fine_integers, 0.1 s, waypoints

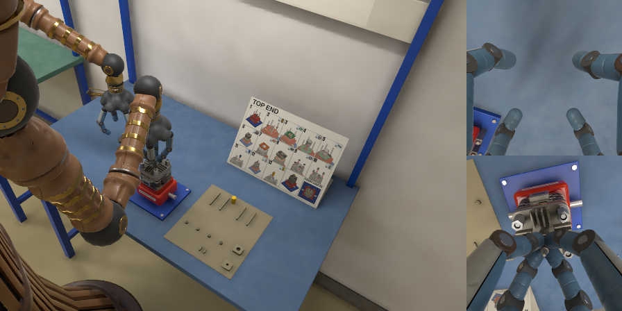R 478 83 202, 0 0 -100, 60 80 0, 6, tips 0 -12 179, 13 0 178, 0 13 179, -13 1 179. L 499 396 115, 0 0 -100, -1 100 0, 101, tips 0 60 179, 61 0 179, 0 -60 179, -60 0 179. Base. Camera 73 -745 1108, 49 52 -69, 78 -62 9
47817,8277,20247,9862,29784,13,586,0,-1250,17921,1299,-18,17849,33,1296,17913,-1281,121,17913,49916,39621,11498,160,-31378,14,10099,0,6032,17865,6055,49,17904,-17,-6028,17863,-6036,36,17879,0,0,0

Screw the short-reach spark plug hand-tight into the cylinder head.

47681,8237,20197,15866,27126,91,0,0,-504,17466,383,20,17344,2,285,17343,-129,28,17227,49913,39623,11482,101,-31406,-51,10082,0,6038,17862,6155,47,17902,-16,-5998,17859,-6047,36,17874,12,0,-3
